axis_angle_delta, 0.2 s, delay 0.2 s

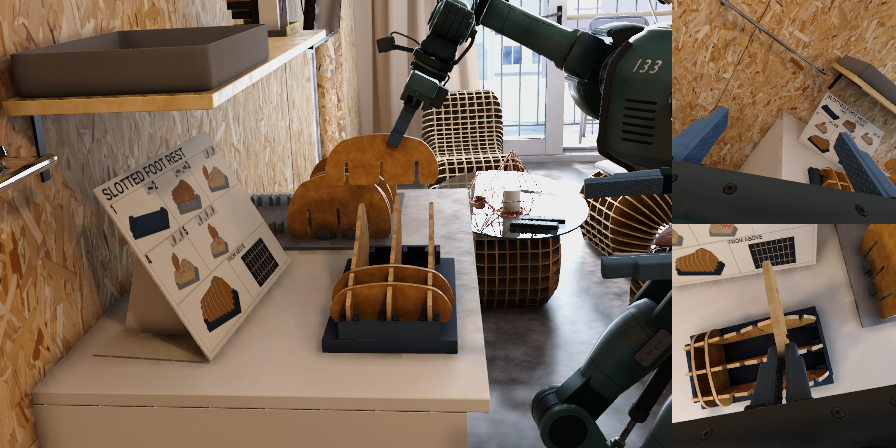R 475 -108 266, 45 -10 -89, -20 -98 1, 5. L 354 508 298, 97 -23 -7, -19 -92 35, 110. Base. Camera 646 1229 546, -4 -95 -30, -100 6 -5

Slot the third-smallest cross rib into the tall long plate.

right position: 0.2 9.6 -1.7; rotation: 0.68 -0.09 0.73 0.7; gripper: 0.0
left position: 0.0 0.0 0.0; rotation: -0.20 -0.57 -0.80 0.1
base: 0.0 0.0 0.0
